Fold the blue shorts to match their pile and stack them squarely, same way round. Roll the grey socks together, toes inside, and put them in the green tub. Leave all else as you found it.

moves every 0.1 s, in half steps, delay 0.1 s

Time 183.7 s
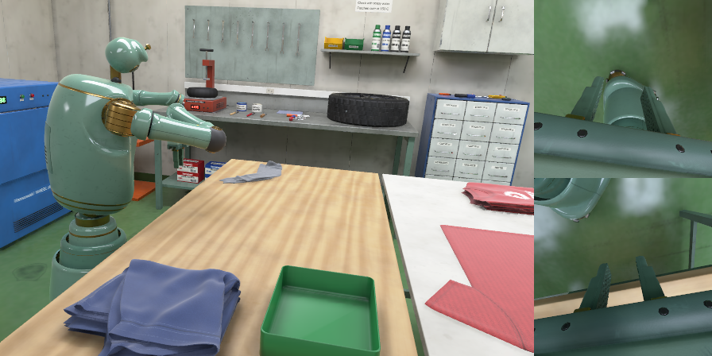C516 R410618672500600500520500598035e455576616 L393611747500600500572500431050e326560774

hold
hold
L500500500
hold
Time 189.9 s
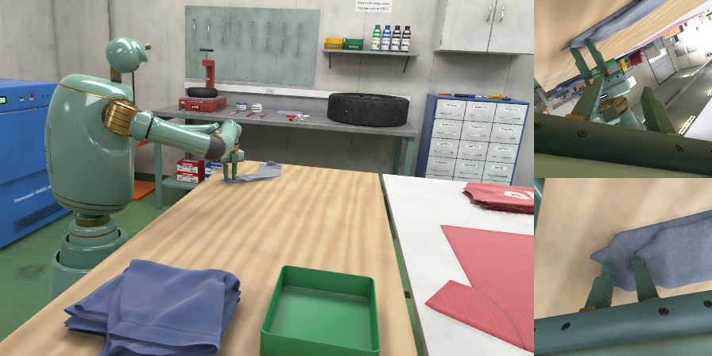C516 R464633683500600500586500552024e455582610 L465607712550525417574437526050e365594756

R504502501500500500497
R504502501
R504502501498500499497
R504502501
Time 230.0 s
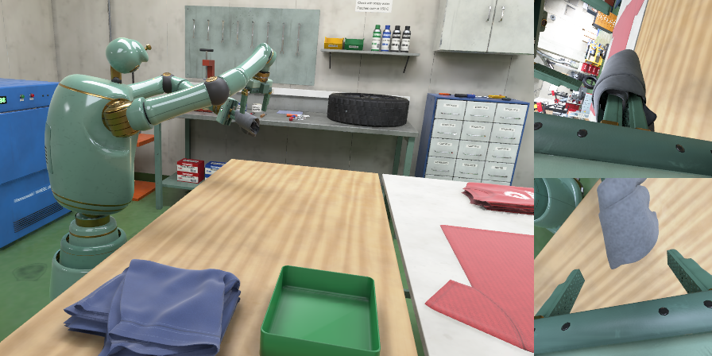C516 R487555662484597517569499573110e458531597 L479565670571523433468595499004e384537750

L495494497
hold
R498498499
hold
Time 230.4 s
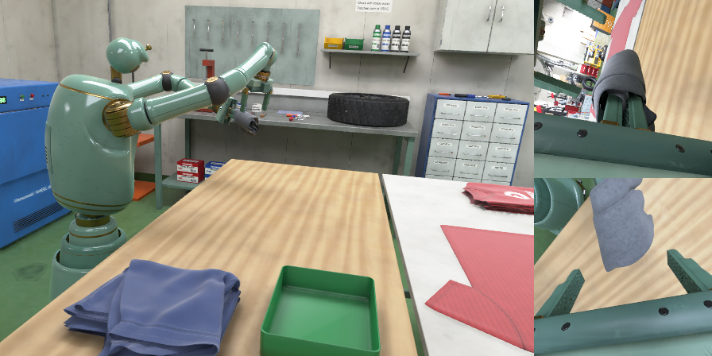C516 R488554663482597517569500572110e458532601 L479564670570524433468595501004e383535750

hold
hold
hold
hold
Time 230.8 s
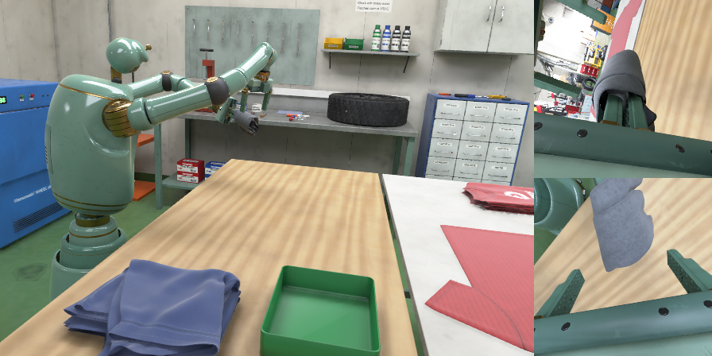C516 R487554663483597517569500572110e458532601 L479564670570524433468595501004e383535750

hold
hold
R497504505
R493512511
R491520516
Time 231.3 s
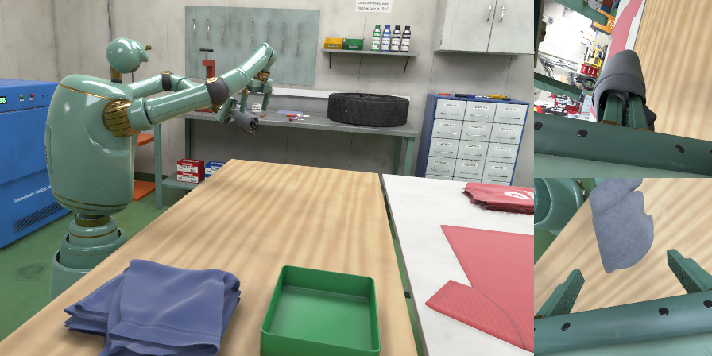C516 R487555664483597517569500572110e458532601 L479564670570524433468595501004e383535750

R492526521
R492530521
R491530518
R490532514500500500500
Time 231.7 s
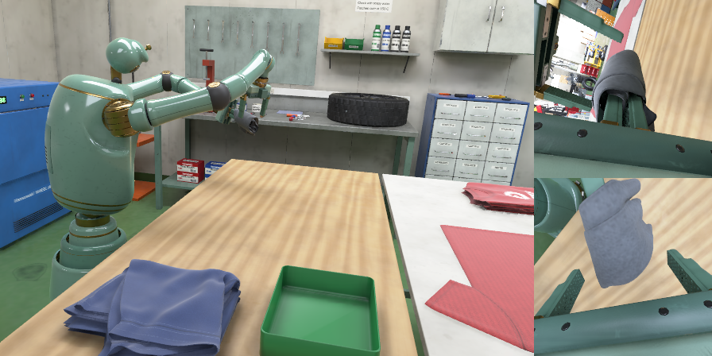C516 R486561668483597517569500572110e459536602 L479564670570524433468595501004e383535750

R489532511
R489534510
R490532508
R493526504
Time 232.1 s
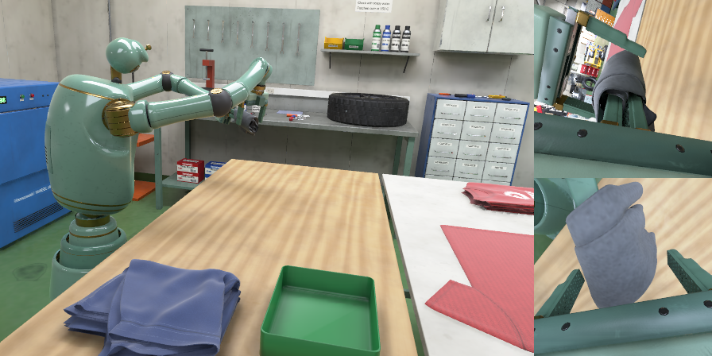C516 R483569671482597517569500572110e460541602 L479564670570524433468595501004e383535750

R493518502500500500496
R494510498
R495502497500500500496
R495500497
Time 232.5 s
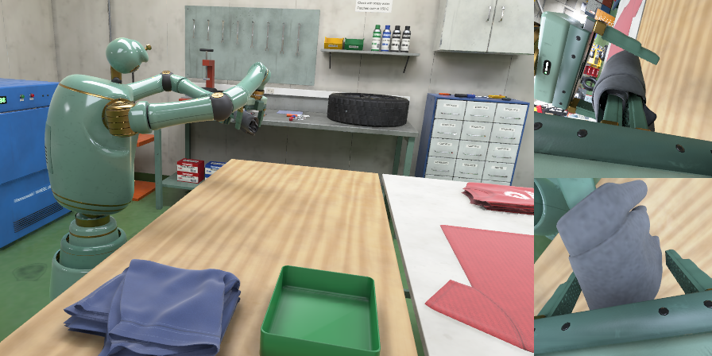C516 R482572671483597517569500572103e461544601 L479564670570524433468595501004e383535750

R495498497500500500496
R495498495
R495498495500500500496
R495498495
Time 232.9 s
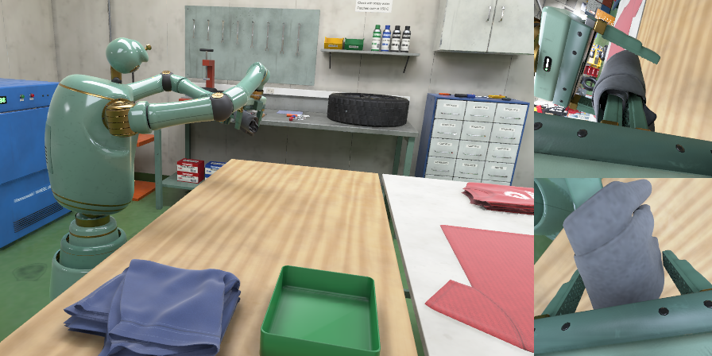C516 R481572670483597517569500572095e461544600 L479564670570524433468595501004e383535750

R495498497500500500496
R495498497
R495500495500500500496
R495500495
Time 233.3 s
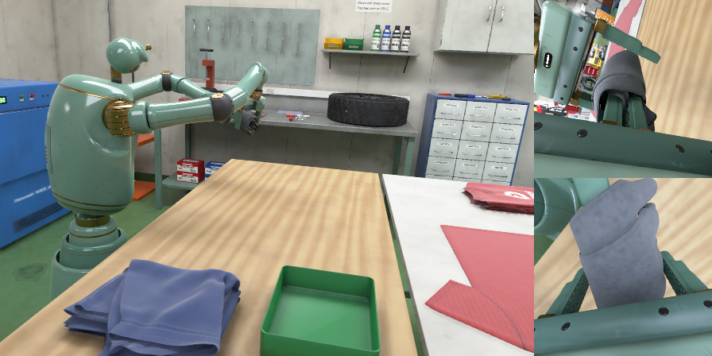C516 R481572670483597517569500572091e461545599 L479564670570524433468595501004e383535750

R495498497500500500496
hold
R498498499500500500496
hold
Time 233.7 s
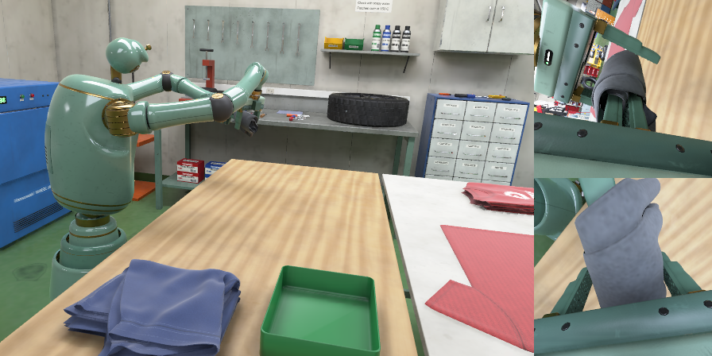C516 R480572669483597517569500572079e462545598 L479564670570524433468595501004e383535750

R498500499500500500496
hold
R499498498500500500496
hold
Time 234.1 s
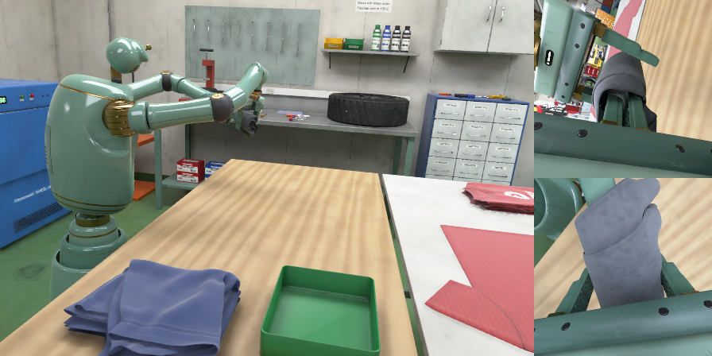C516 R480572669482597517569500572075e462545598 L479564670570524433468595501004e383535750

R500498500500500500496
hold
R498498499500500500496
hold
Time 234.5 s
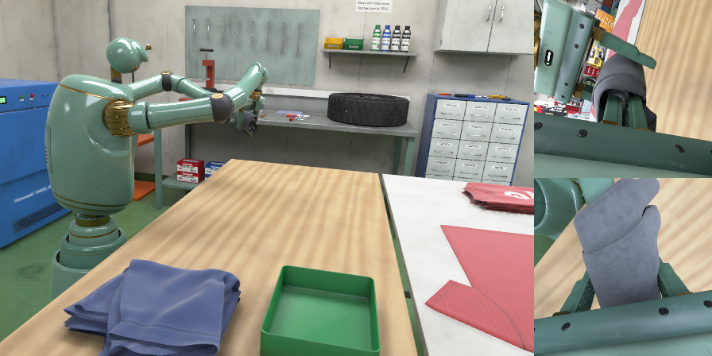C516 R480572669482597517569500572063e462545598 L479564670570524433468595501004e383535750

R498498499500500500496
hold
R498500499500500500496
hold
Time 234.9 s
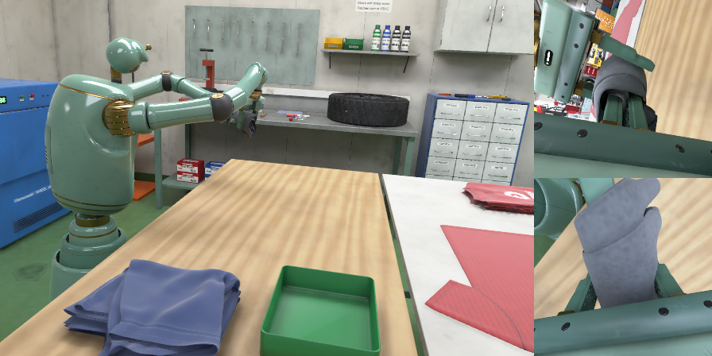C516 R480572669482597517569500572059e462545598 L479564670570524433468595501004e383535750

R498498499500500500496
hold
R498498499500500500496
hold
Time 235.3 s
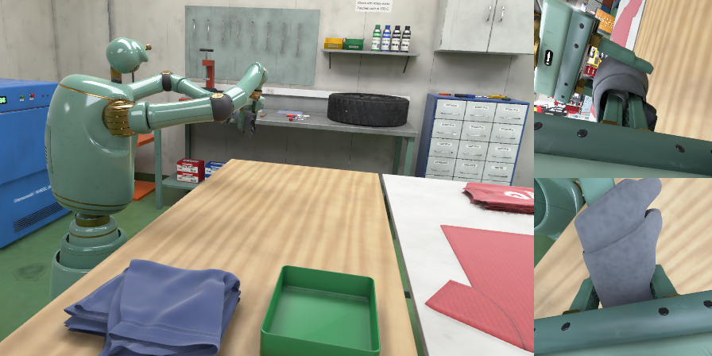C516 R480572669482597516569500572052e462545598 L479564670570524433468595501004e383535750

R498498499500500500496
hold
R498498499500500500496
hold
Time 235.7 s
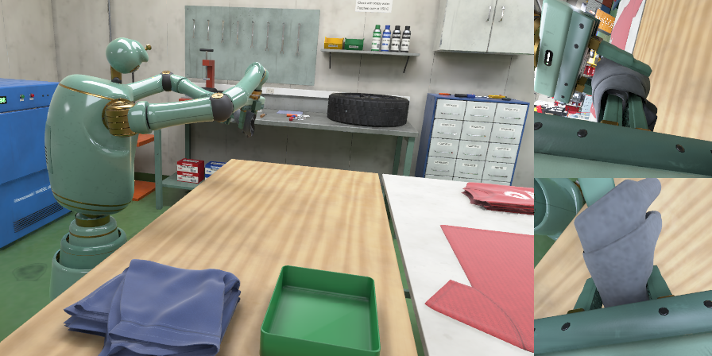C516 R480572669482597516569501572041e462544598 L478564670570524433468595501004e383535750

R498500499500500500496
hold
R498498499501500498496
L500498500501498498500
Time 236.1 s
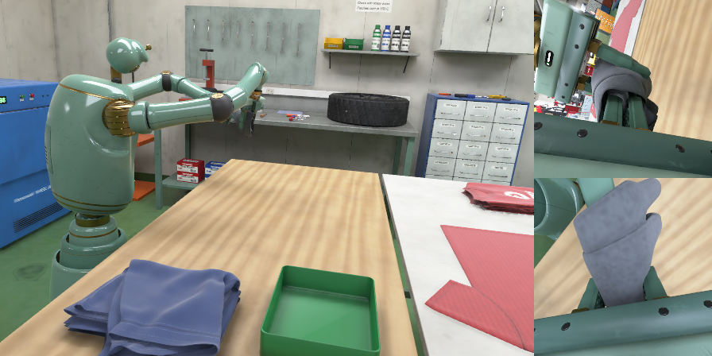C516 R480572669482597516569500572035e462545598 L478564670570524433468595501004e383535750

R499498498500500500496
hold
R498498499500500500496
hold
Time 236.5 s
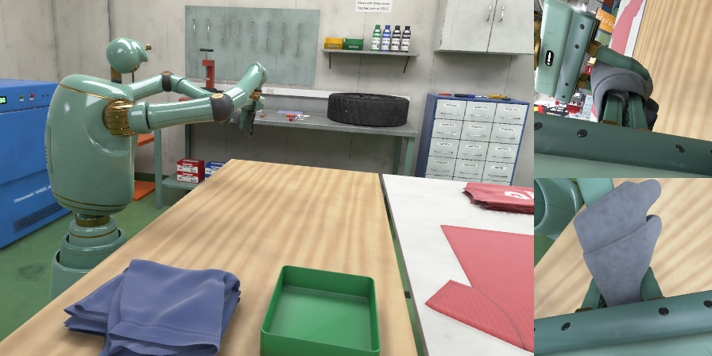C516 R480572669483597517569500572032e462545597 L478564670570524433469595501004e383535750

R498498499500500500496 L500500500
hold
R498498499500498500496
hold
hold
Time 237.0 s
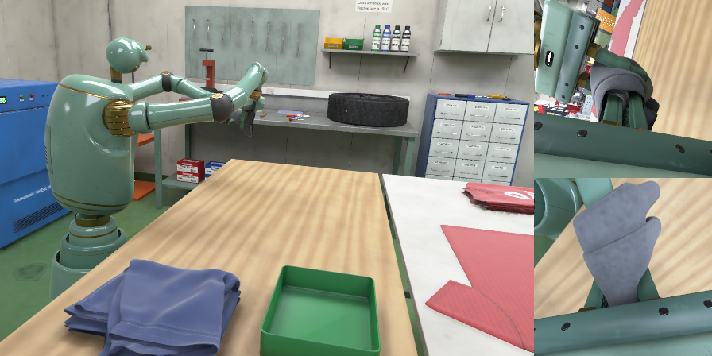C516 R480572669483597517569500572027e462545598 L478564669570524433469595501004e383536750

hold
R496498499500500500496
hold
R498498499500500500506
hold
R498498499500500500506
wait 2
R496498499500498500506
L500500500500500500510
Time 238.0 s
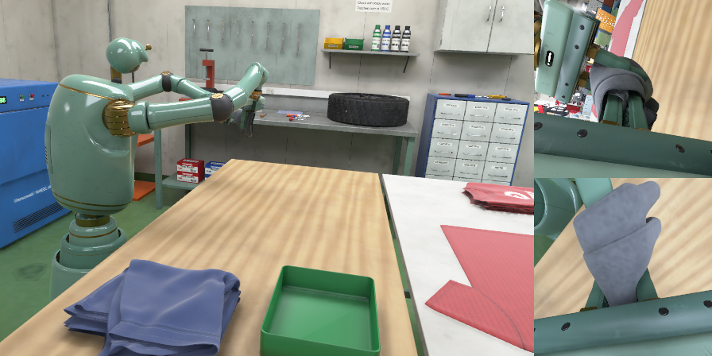C516 R480572669483597517570500572025e462545598 L478564670570524433469595501004e383536750

L502500501500500500508
R498498499500500500506
hold
R496498501502500501506
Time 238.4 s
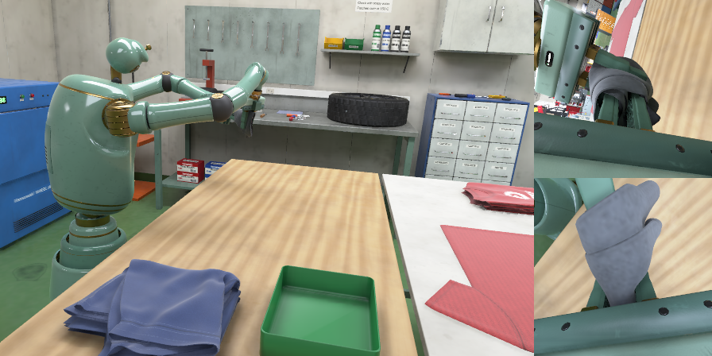C516 R480572669483597516569500572023e462545598 L478564669570524433469595501011e383536750

hold
hold
L499498502
L497498503
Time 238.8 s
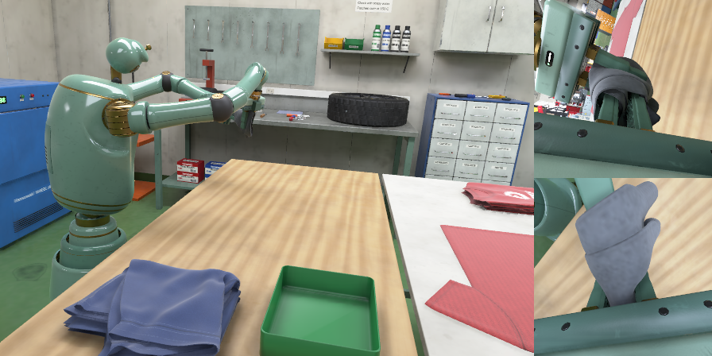C516 R480572669483597517570500572023e462545597 L478564670570524433469595501011e383536750

R498498499500498500506 L494496507
R499498498 L494496509
R499498498500500500506 L491496510
R499500498500500500506 L489494511
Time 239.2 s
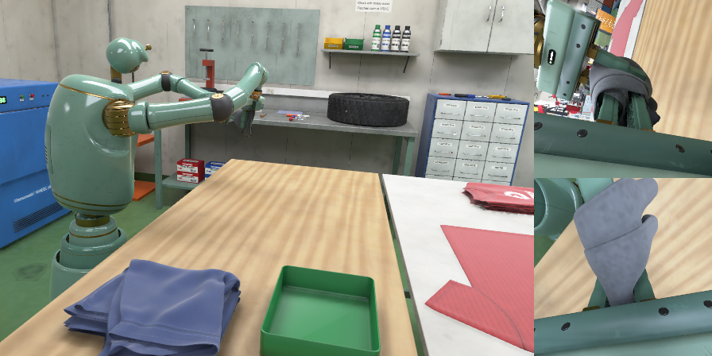C516 R480572669482597517569500572020e462545597 L477564671570524433469595501012e382535751

R499500498498500499506 L486494513
R501498498498500499506 L486494513
R501498498500500500506 L486494513
R499500498500500500506 L487496511
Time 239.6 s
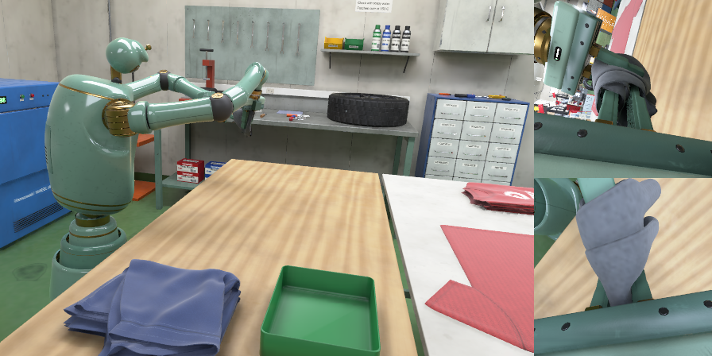C516 R480572669482597516569500572017e462544598 L474563673570524433469595501012e379534753

R498500499500500500506
hold
R500498500500500500506 L499498498
hold
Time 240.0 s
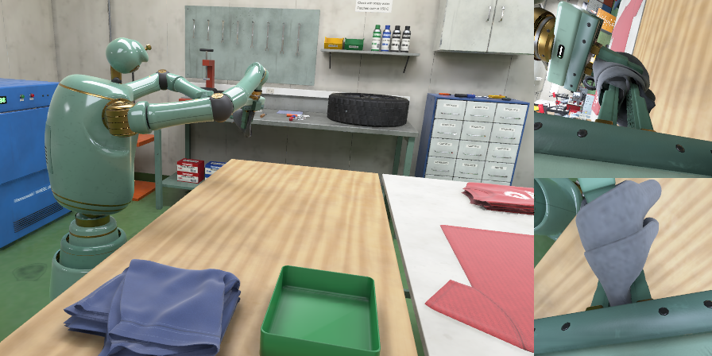C516 R480572669482597517569500572016e462545598 L473563675570524433469595501012e378534754

hold
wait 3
L495496503
L492496506
L487496509
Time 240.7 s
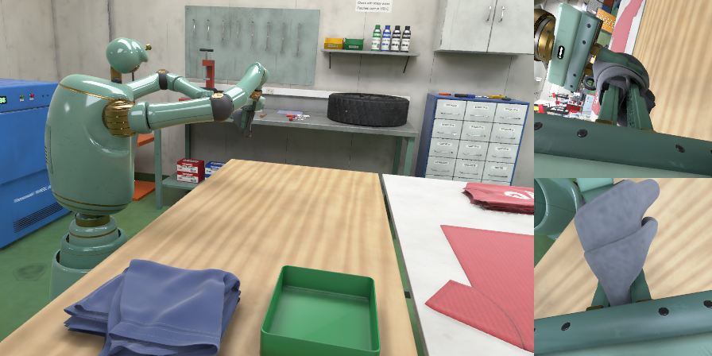C516 R480572669482597516569500572016e462544598 L473562675570524433469595501012e377534754

L484494512
L483492516
L479492517
L478492519
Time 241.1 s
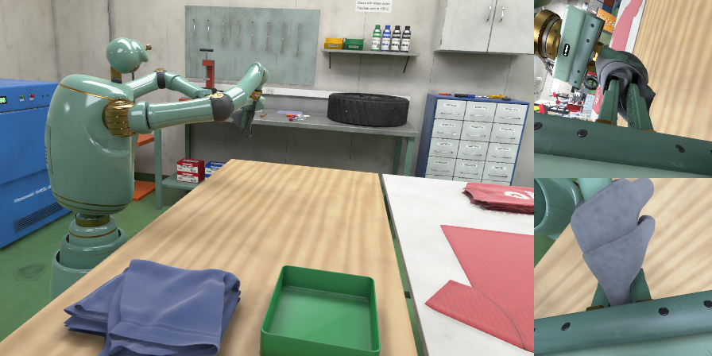C516 R480572669482597516569500572016e462544598 L470561678570524433469595501012e374533757

L478492519
L478492519
L479492517
L482494514
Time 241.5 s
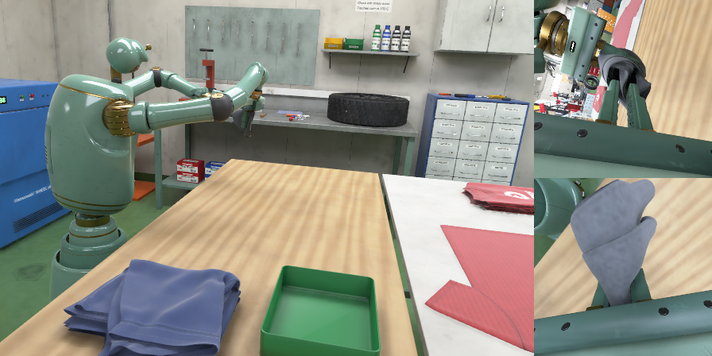C516 R480572669482597516569500572016e462544598 L466560681571524433469595501012e368531760

L487496511
L492496506
hold
hold
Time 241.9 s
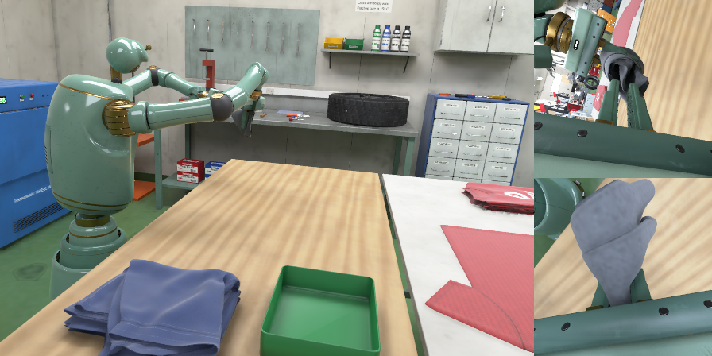C516 R480572669482597516569500572016e462544598 L463559685570524433469595501012e365530761

hold
B500498499
B499493497
B498486495
B498478492
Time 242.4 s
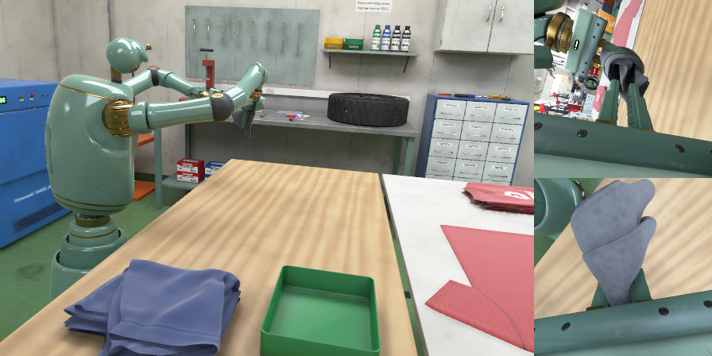C516 R481572668482597516569501572016e462544596 L463559683570524433469595501012e366530760

B497471489
B496465486
B495459484
B494453482
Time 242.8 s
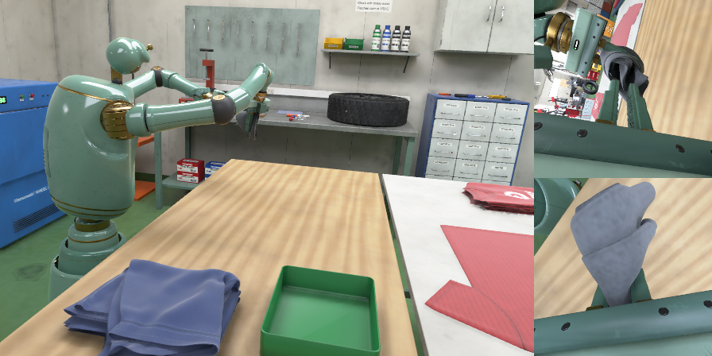C516 R486572651483597517572501570016e465544580 L469559667568524431469595502012e374530747

B493448480
B493445478
B493442477
B493440477
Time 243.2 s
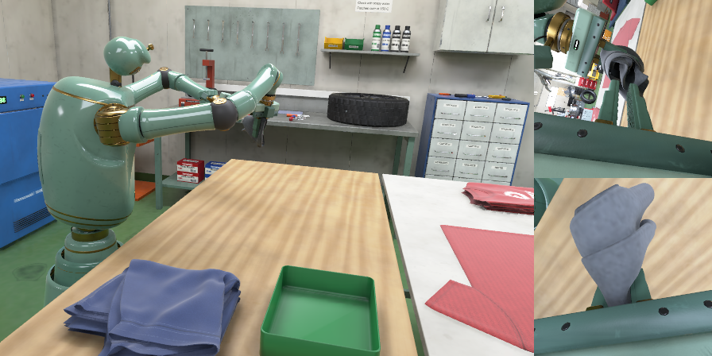C516 R494572620484597518576500565016e469544551 L478559638564524427469595504012e388530723

B492438476
B492438475
B492439476
B493442478
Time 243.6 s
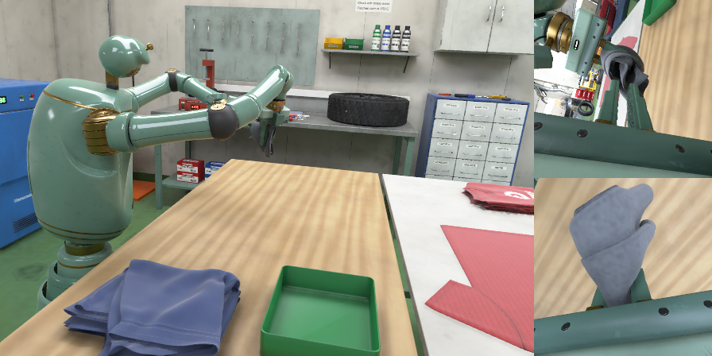C516 R502572583485597519580500559016e471544516 L487559601558524422469595506012e404530694

B493445479
R498498501 B493448480
B494453481
B495458483
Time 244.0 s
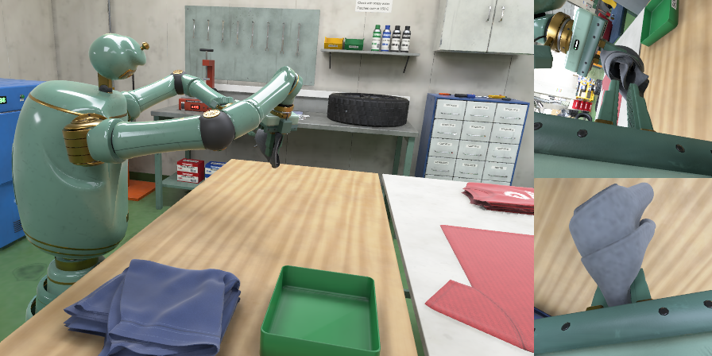C516 R506572549486597520584500554016e471545484 L493559568553524419470595508012e415530666

B496464486
B497471489
B498478491
B498486494
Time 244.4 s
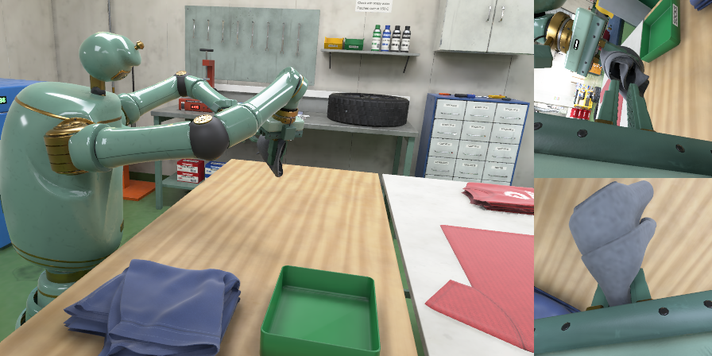C516 R508572526487597521586500550016e470545463 L495559546549524416470595510012e422530647

B499493497
hold
hold
hold
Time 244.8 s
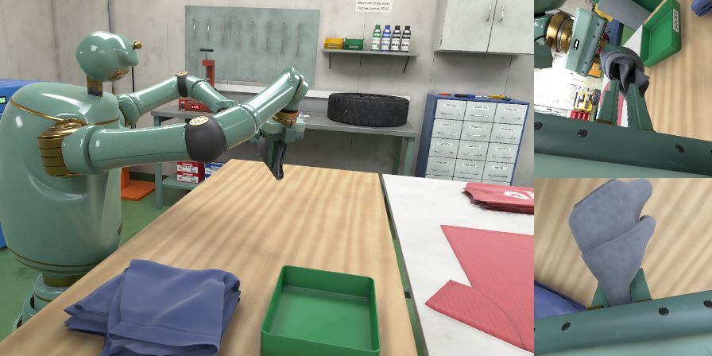C516 R508572520488597521587500549016e469544458 L496559540548524416470595510012e424530642

hold
hold
hold
hold
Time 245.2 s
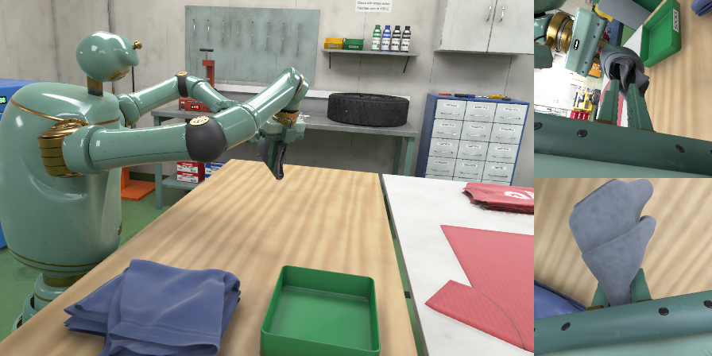C516 R508572520488597521587500549016e469544458 L496559540548524416470595510012e424530642

R503500490498498499500
R508500477496494499500
R515502460494490498500
R521504444490488499500
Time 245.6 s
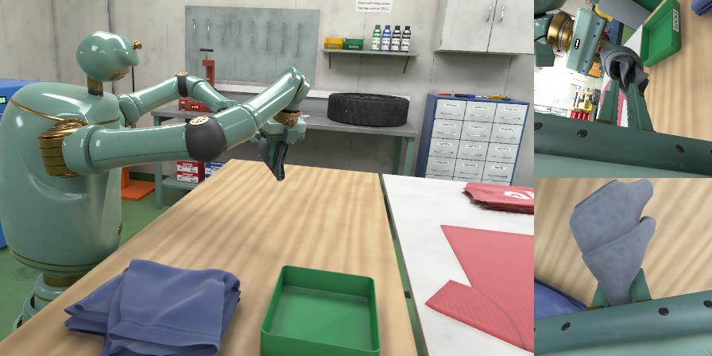C516 R508573519488597520586501551016e469544457 L496559541548524416470595510012e424530642

R527508431486484498500
R529512421484480498500
R531514417484480498500e494490484
R531516417484480498500e495486486
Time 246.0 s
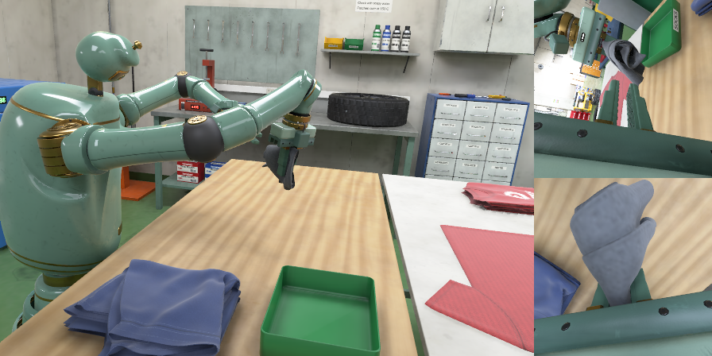C516 R514574506487599511580504560016e469544455 L496559541548524416470595510012e424530642

R531516417482480497500e495494488
R529518417482480497500e495498486
R527520416485478496500e499506481
R526522418485478496506
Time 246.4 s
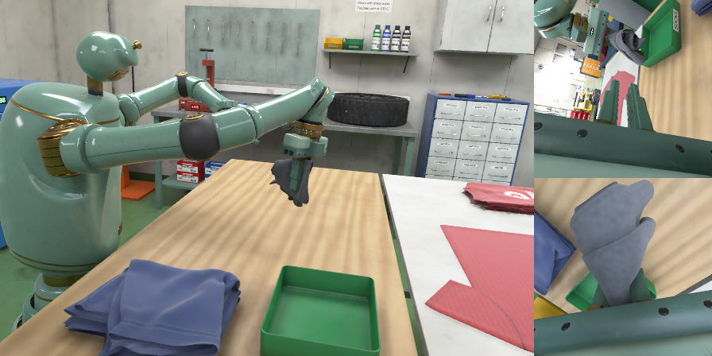C516 R522579486488599495569512572016e468542452 L496559541548524416470595510012e424530642

R526524420485478496500
R525526422485476496500
R523532421485476496500
R523536421485476494500
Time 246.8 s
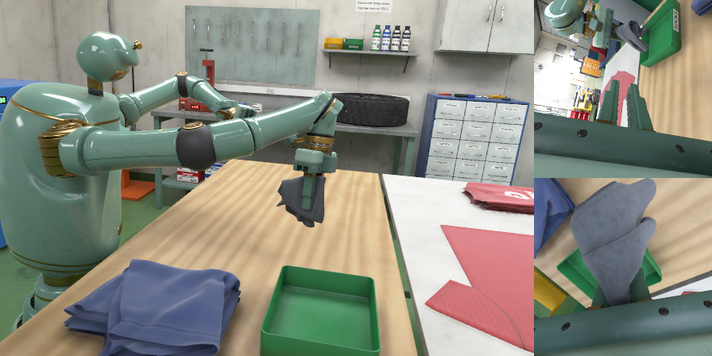C516 R528584468493598483556518581015e467547447 L496559541548524416470595510012e424530642

R523538421485476494500
R523540423487476494500
R520542427487476494500
R519544429487476494500
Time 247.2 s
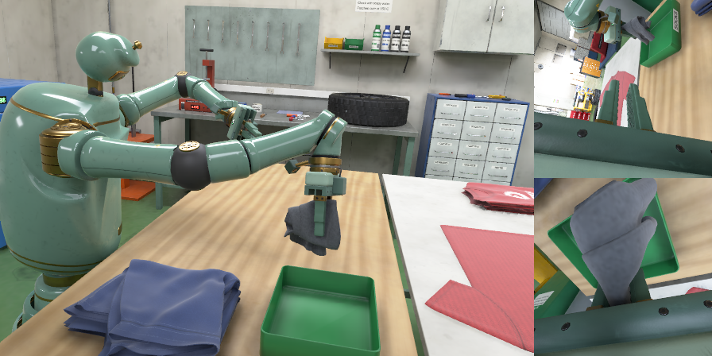C516 R534593451501596472541525588015e466556442 L496559541548524416470595510012e424530642

R517540436487478494500
R514534448489482495500
R510524463493488496500
R506516477495492497500
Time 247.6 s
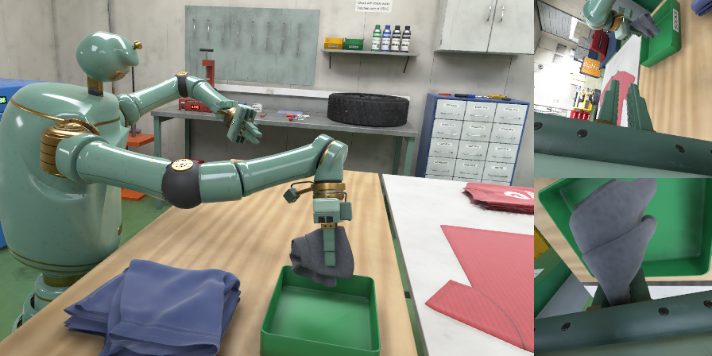C516 R537601438508593465529531590015e464563436 L496559540548524416470595510012e424530642

R503506490
R499502498500498500500
hold
hold
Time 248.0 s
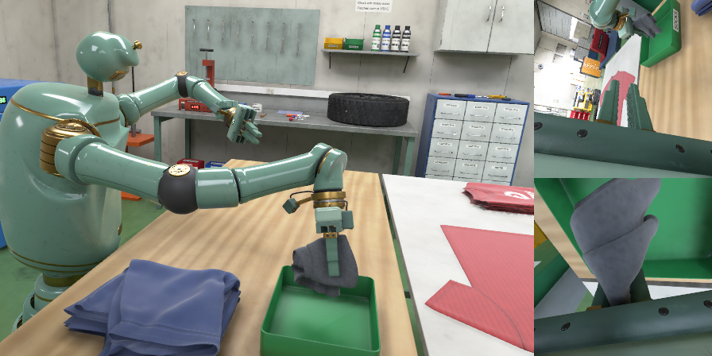C516 R539604433512592463525533591015e463564435 L496559541548524416470595510012e424530642

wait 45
R498500493
R498504483498500499500
R497510472
R495516464498500501500
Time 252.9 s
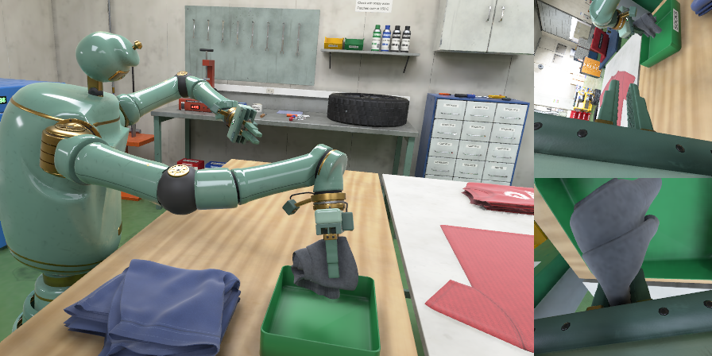C516 R539605432512592463525533591015e462564434 L496559541548524416470595510012e424530642

R497520464498500501500
R498522468496500501500
R498526475
R498528483496500501500
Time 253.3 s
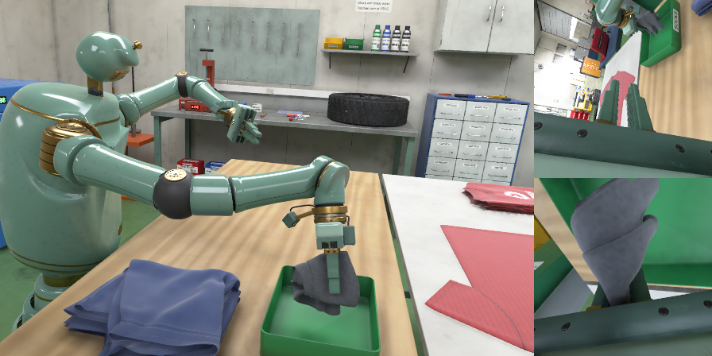C516 R538609425511592461525535590015e461566432 L496559540548524416470595510012e424530642

R499528496
R501530511498500501500
R504530524501500502500
R504530532503500503500
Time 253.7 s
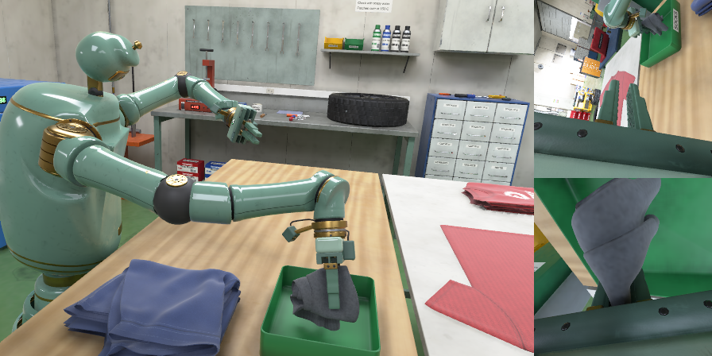C516 R538616423510591459525538589015e461569433 L496559540548524416470595510012e424530642

R505528536505500503500
R506524539506498502500
R508518539508498502500
R506516539508498500500
